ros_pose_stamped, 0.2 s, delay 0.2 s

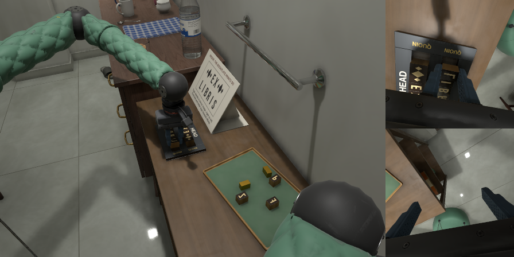R 870 -175 220, 0 0 -100, 0 -100 0, 110. L 636 399 44, -9 -3 -100, -95 -29 9, 29. Camera 741 -351 711, -4 77 -64, 100 0 -7
right_pose: {position: {x: 0.8697, y: -0.1748, z: 0.2195}, orientation: {x: 1.000, y: 0.000, z: -0.001, w: 0.001}}
right_gripper: {position: 0.1100}
left_pose: {position: {x: 0.6356, y: 0.3986, z: 0.0439}, orientation: {x: 0.802, y: -0.596, z: -0.027, w: 0.036}}
left_gripper: {position: 0.0287}

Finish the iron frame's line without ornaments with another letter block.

right_pose: {position: {x: 0.8695, y: -0.1749, z: 0.2190}, orientation: {x: 1.000, y: 0.000, z: 0.000, w: 0.001}}
left_pose: {position: {x: 0.6371, y: 0.4004, z: 0.0383}, orientation: {x: 0.802, y: -0.596, z: -0.023, w: 0.031}}
left_gripper: {position: 0.0147}
